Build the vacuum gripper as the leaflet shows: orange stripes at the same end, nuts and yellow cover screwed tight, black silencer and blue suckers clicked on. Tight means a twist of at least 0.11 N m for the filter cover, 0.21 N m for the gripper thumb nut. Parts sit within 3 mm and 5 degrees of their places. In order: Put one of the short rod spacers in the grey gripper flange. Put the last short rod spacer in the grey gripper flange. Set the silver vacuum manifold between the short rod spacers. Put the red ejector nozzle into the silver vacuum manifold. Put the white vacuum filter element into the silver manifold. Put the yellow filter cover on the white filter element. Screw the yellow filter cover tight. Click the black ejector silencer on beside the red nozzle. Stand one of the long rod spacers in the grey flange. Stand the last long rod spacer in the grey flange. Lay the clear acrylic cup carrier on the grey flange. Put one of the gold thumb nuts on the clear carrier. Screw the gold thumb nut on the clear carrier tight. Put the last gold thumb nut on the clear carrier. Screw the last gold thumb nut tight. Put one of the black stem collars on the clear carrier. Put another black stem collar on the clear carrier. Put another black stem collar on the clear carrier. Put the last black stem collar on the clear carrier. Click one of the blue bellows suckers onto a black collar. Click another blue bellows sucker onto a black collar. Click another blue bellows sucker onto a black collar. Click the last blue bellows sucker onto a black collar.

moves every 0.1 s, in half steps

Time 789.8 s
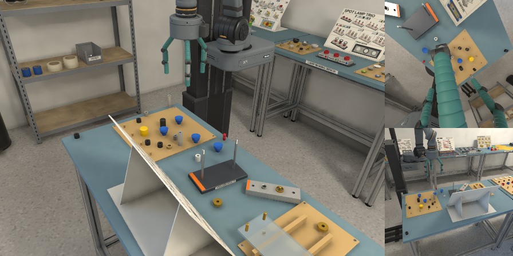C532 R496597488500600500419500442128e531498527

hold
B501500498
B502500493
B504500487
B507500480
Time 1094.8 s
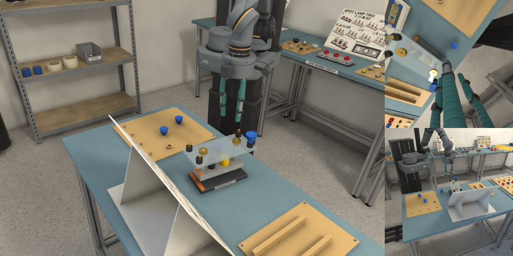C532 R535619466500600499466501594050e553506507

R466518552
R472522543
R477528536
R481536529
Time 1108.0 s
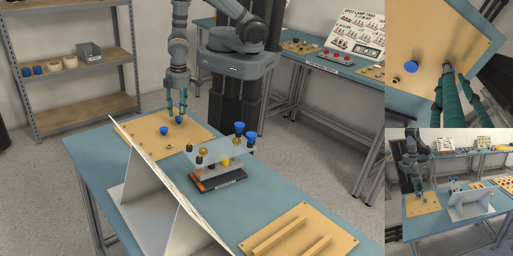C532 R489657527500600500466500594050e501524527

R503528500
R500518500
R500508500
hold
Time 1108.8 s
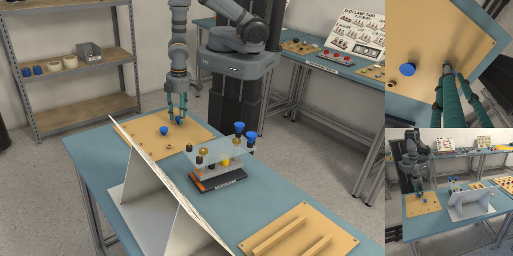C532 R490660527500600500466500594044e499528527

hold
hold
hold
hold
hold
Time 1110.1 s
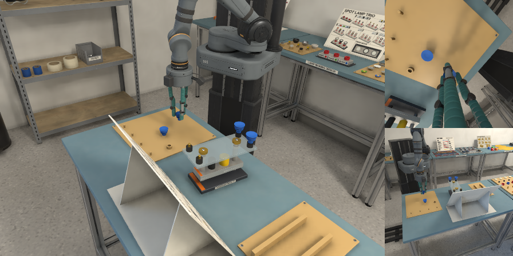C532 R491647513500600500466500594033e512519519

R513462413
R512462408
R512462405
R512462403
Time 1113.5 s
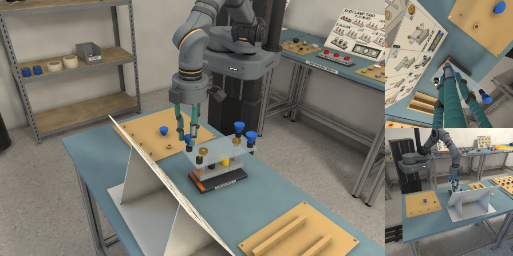C532 R499627440500600500466500594033e526523483

R500512500
R500512500
R500518500
R500522500
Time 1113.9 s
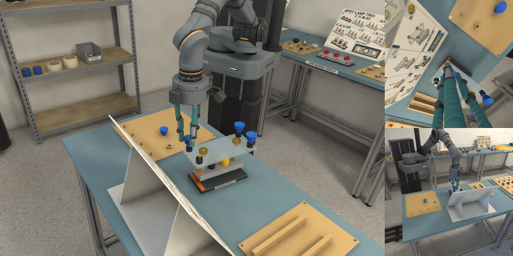C532 R499627440500600500466500594033e526524483

hold
hold
R500514500
R500508500
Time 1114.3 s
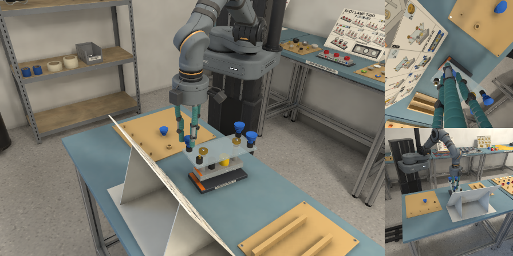C532 R499627440499600500466500594033e526524483

R500502500
R499496501
R499494501
hold
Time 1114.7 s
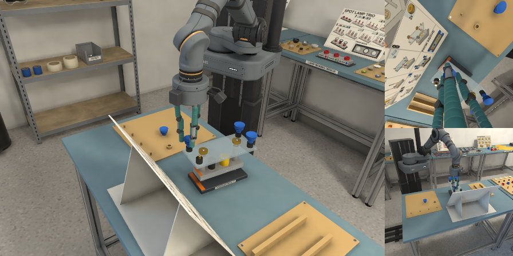C532 R499627440499600500466500594033e527524483

hold
R500494500499500499512
hold
hold
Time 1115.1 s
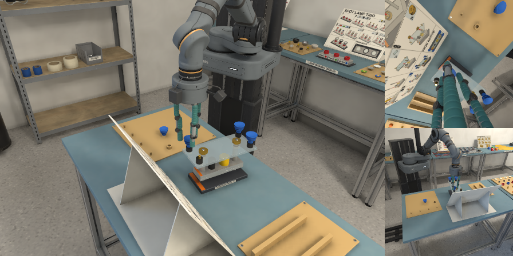C532 R499626440500600499466500594045e526523484

hold
R500496500
R501486501
R500470503
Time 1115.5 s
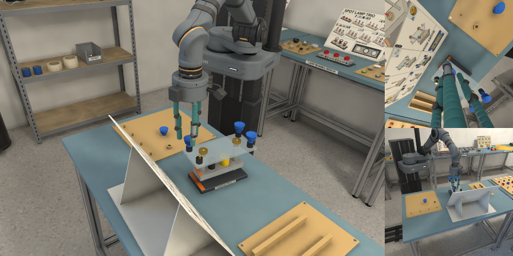C532 R499625440500600500466500594045e527522484

R500454503
R497450506500500500505
R494456514
R491468522
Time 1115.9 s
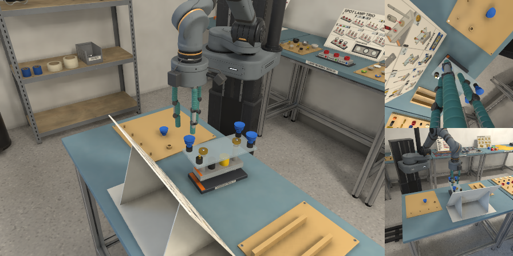C532 R498614442500600499466501594050e528517488

R488482531
R484498541
R481514549
R475528560
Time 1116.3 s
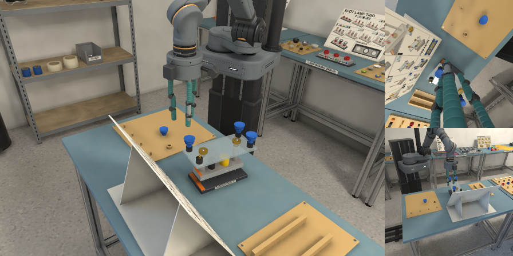C532 R495615452500600499466501594050e527514493

R470542573
R467548581
R466552586
R464552587e474512531
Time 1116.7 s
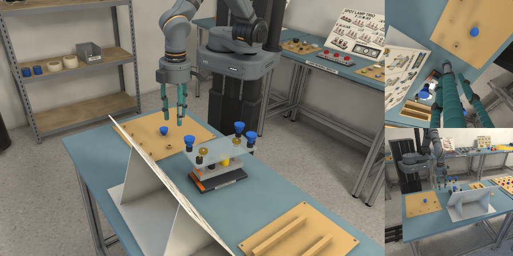C532 R488626470500600499466501594050e522513499

R464554587e467514529
R466554588e460512527
R463554588e457516527
R464554587
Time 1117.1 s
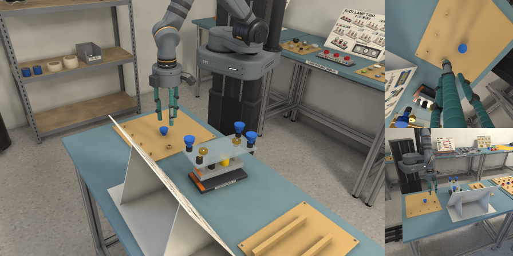C532 R480638489501600499466501594050e513517506

R466554586
R469552574
R476550556
R485544536
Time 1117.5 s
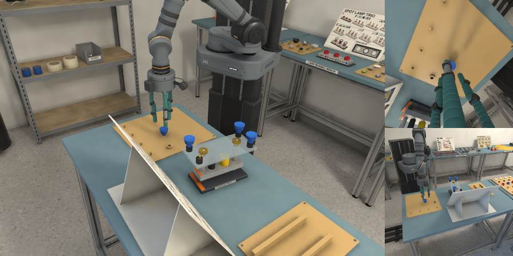C532 R474649504501600499466501594050e502523512

R494532517
R500518506501500501500
R500508500
R500502500501500501500
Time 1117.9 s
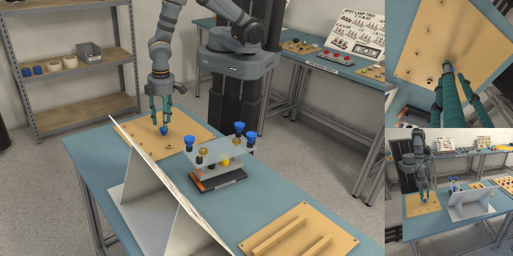C532 R474653505500600499466501594050e499526513

hold
hold
hold
R503506500
R503514500
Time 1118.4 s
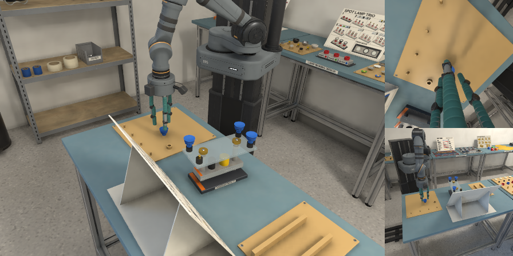C532 R474653505500600500466500594050e499526512

R503524500
R501532499
R500528500
R500518500
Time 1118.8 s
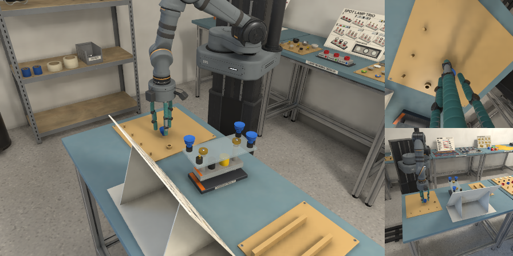C532 R474659505500600500466500594050e496531511

R500508500
hold
hold
R500500500500500500481
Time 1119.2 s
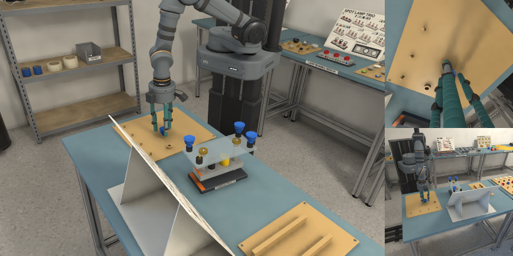C532 R474660505500600500466500594050e496532511

hold
hold
hold
hold
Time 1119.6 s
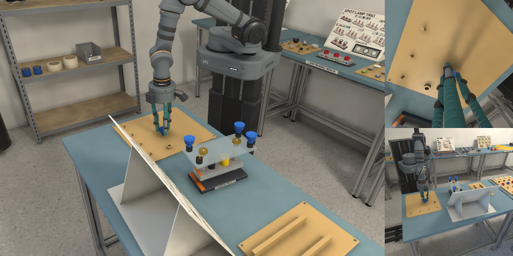C532 R475660505500600500466500594034e496532511

hold
hold
hold
R500490500
R502478496
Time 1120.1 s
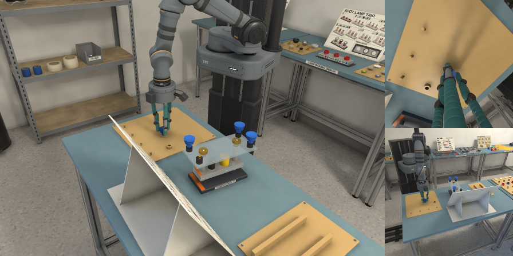C532 R474659505500600500466500594033e496531511

R506464486
R510454473
R519448457
R525446443
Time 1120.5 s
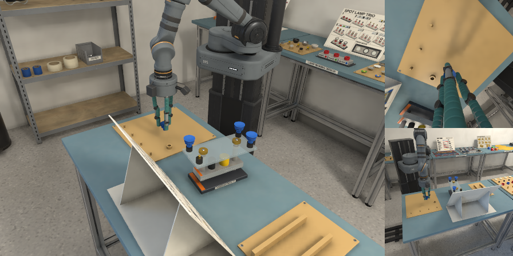C532 R476651501500600500466500594033e503524509

R531446428
R533444419
R536442416
R534442417
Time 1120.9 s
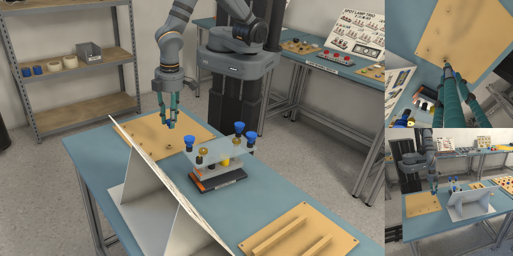C532 R484637482499600500466499594033e515517503

R534442417
R536442416
R536444416e534494475
R533444416e529498475
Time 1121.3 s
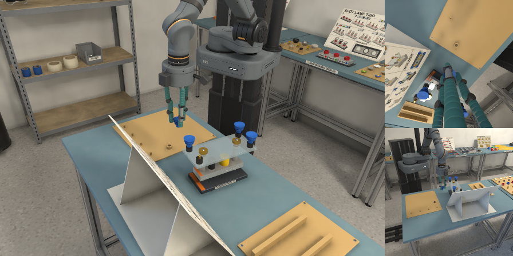C532 R491624464499600501466499594033e524514497

R534442417e525500474
R533442416499500499500e519504471
R533444416
R533448419
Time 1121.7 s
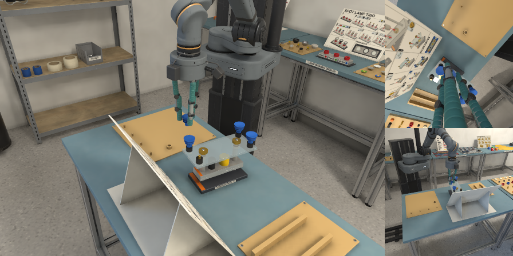C532 R498611446499600501466499594033e529515491

R527454430
R522464442
R519478451
R516492456
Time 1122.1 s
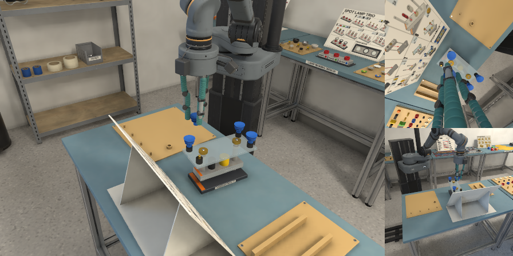C532 R504603432499600500466499594033e530517484

R513508465
R509520472
R506536480
R505552487
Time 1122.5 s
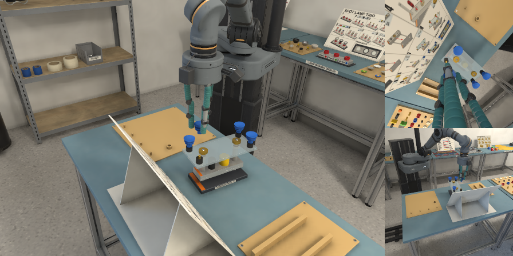C532 R506606426500600501466499594033e529522479

R503562494
R500566497
R500550500
R500530500
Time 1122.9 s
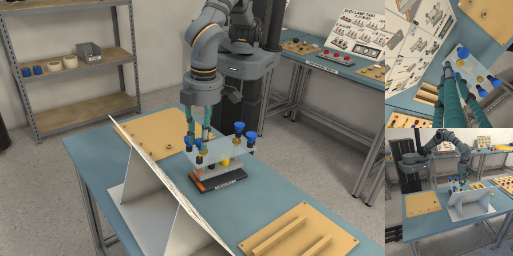C532 R507620425500600501466499594033e529527476

R500512500
R500504500
hold
hold
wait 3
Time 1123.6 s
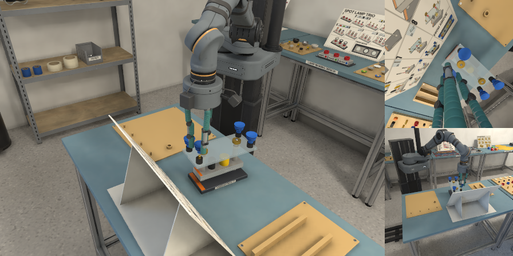C532 R506622425500600500466500594034e529527476

R500504500
R500510500
R500514500
R499516501
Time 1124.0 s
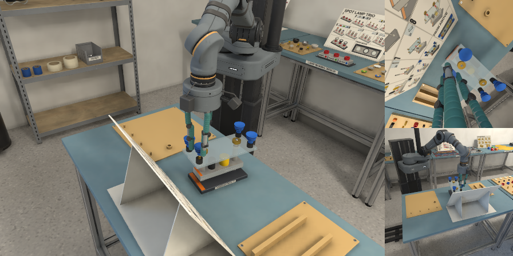C532 R506624425500600500466500594034e529528475

R499514501
R500512500
hold
hold
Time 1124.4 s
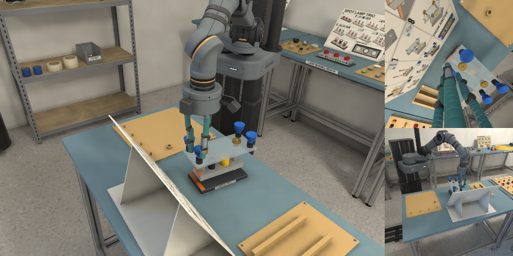C532 R506626425500600500466500594034e529529475

hold
hold
R500504500500500500490
R500508500
R500512500
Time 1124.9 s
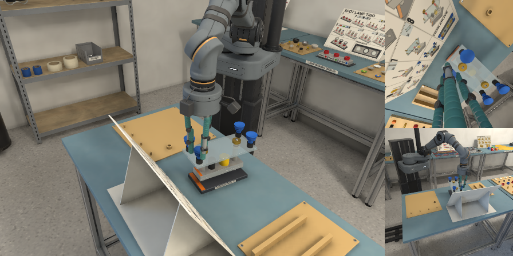C532 R506627425500600500466500594034e529529474

R500514500
R500518500
R500522500
R500522500
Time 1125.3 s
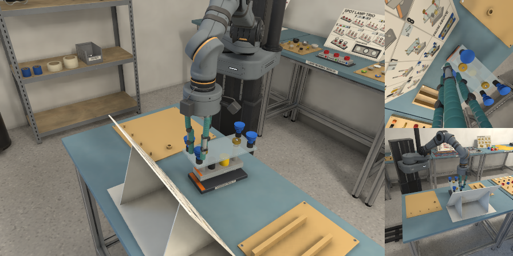C532 R506627425499600499466501594033e529530474

hold
R500516500
R500508500
R500502500
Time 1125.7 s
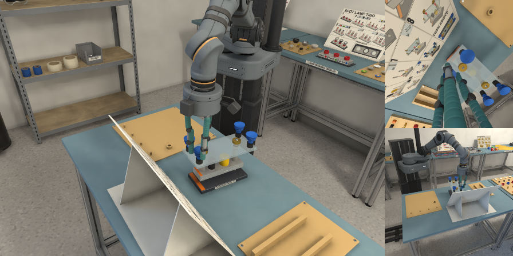C532 R506627425499600499466501594033e529529475

R500496500
hold
hold
R500496500503500497512
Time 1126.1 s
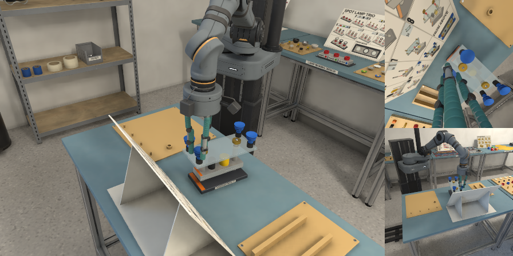C532 R506627425499600499466501594033e529529475

hold
R500496500501500499500
hold
R501500501
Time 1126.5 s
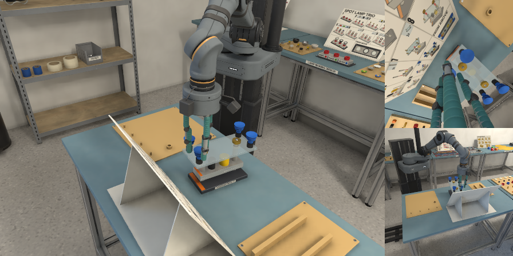C532 R506627425500600500466500594045e529529475

R500492500
R500480500
R499462501e505492509
R499446501500500500540e507486513
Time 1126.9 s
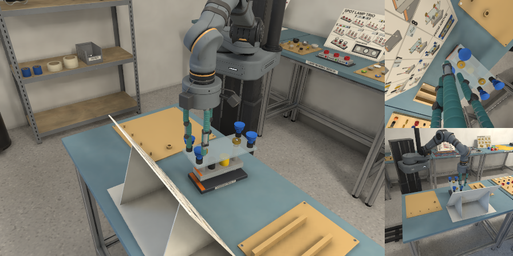C532 R506621425500600500466500594045e529528476

R501440501500500500540e503478511
R501444504500500500540
R498452510500500500540
R498458518503500500540
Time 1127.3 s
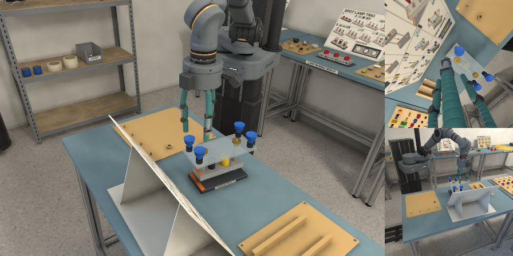C532 R506609427500600499466501594071e530522479

R497466531503500500533
R496476542
R496482556
R494486566
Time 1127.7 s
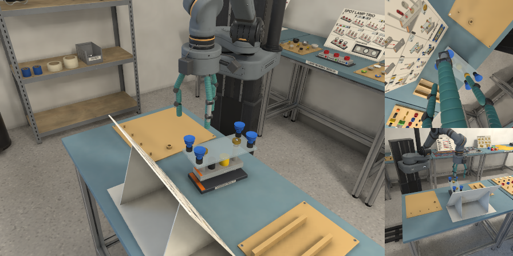C532 R506604435500600500466500594100e532516487

R491486580
R491486592
R492484596
R492484593
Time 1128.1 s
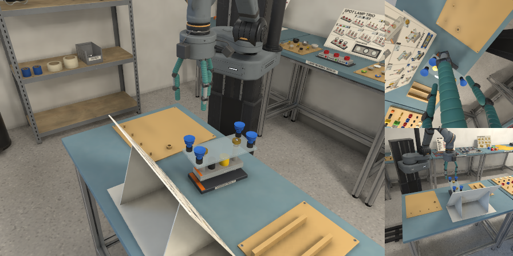C532 R504600457500600499466501594100e535507501

R493488579
R494492564503500500500
R496494542
R497496525
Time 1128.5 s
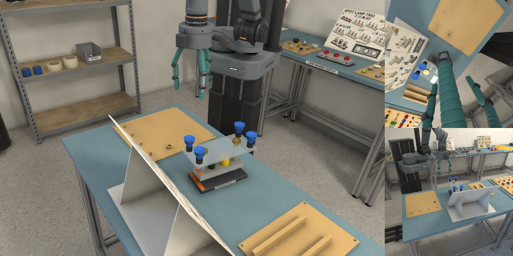C532 R503598468500600499466501594100e539502511

R497498511
hold
hold
hold
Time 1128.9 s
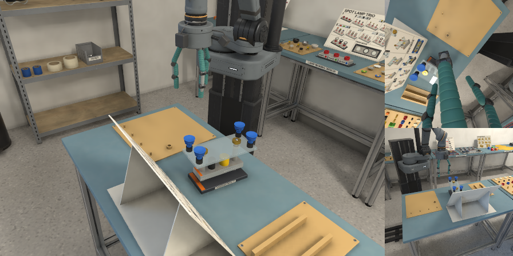C532 R503598470500600500466500594100e539502511

hold
hold
hold
hold
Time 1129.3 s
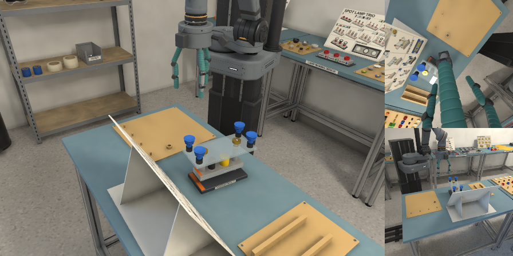C532 R503598470500600500466500594100e539502511

hold
hold
hold
hold
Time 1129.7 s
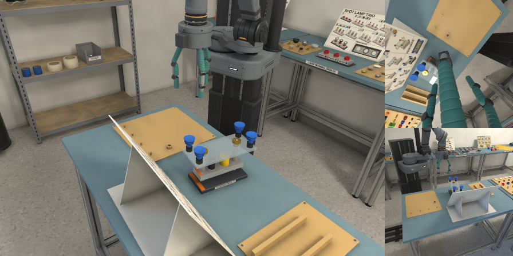C532 R503598470500600500466500594100e539502511

done
